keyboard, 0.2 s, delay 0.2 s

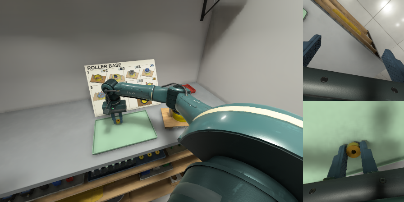R -183 469 484, 1 100 0, -99 1 -15, 24. L -372 172 116, 0 100 0, -67 0 -74, 110. Base. Head -48 35. Camera 495, 0 57 82, 100 0 0

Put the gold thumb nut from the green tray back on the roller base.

R> d29 r21 w4 x24
